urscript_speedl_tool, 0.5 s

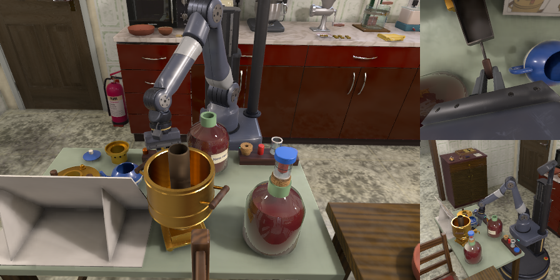R -140 606 746, 7 97 -24, -94 -1 -33, 15. Base. Camera 672, 1 56 83, 100 -1 0

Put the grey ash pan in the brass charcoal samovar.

speedl(in_tool([0.015, -0.001, 0.044, 0.00, 0.00, 0.00]), a=5)
rq_move(254)
set_base([0.000, 0.000, 0.000])
